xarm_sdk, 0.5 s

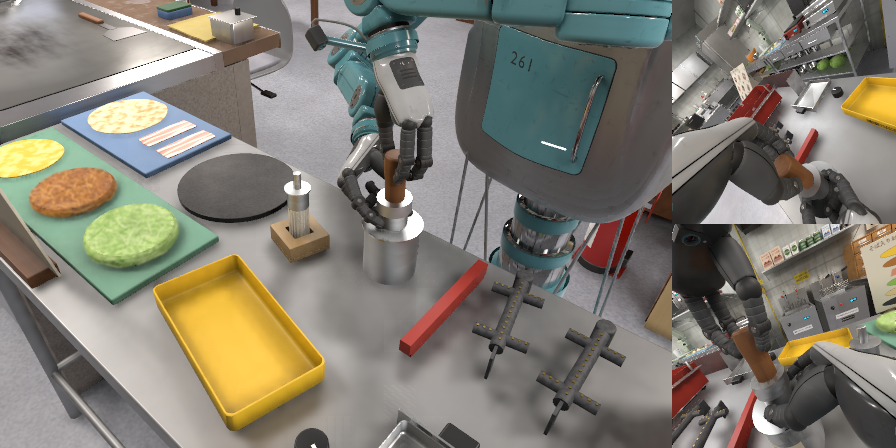R 439 -7 99, 5 90 -42, 100 -6 0, 21, tips 15 23 124, 15 72 125, 6 45 62. L 441 -1 182, 0 -1 -100, -20 -98 1, 23, tips 16 -27 124, 24 -65 125, 7 -64 125. Base. Camera 864 415 544, -48 -62 -62, -79 61 1
right.set_servo_cartesian([438.8, -6.9, 99.2, -179.9, -64.9, 86.5])
right.set_gripper_position(182)
right.move_thumb(15.2, 22.7, 124.5)
right.move_index(15.0, 71.8, 124.9)
right.move_middle(6.3, 44.7, 62.4)
left.set_servo_cartesian([440.7, -0.6, 182.3, 179.6, -0.2, -11.6])
left.set_gripper_position(203)
left.move_thumb(15.8, -26.5, 124.2)
left.move_index(24.4, -65.1, 125.1)
left.move_middle(6.7, -63.7, 125.2)
base.move(0.0, 0.0, 0.0)

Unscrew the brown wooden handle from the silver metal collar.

right.set_servo_cartesian([438.3, -6.9, 99.2, -180.0, -64.9, 86.6])
right.set_gripper_position(49)
right.move_thumb(17.6, 45.6, 118.1)
right.move_index(18.3, 49.7, 119.2)
right.move_middle(6.3, 44.7, 62.3)
left.set_servo_cartesian([439.7, -0.9, 189.0, 179.7, -0.3, 4.5])
left.set_gripper_position(71)
left.move_thumb(18.3, -45.7, 118.4)
left.move_index(22.0, -55.0, 122.5)
left.move_middle(5.9, -53.5, 121.7)
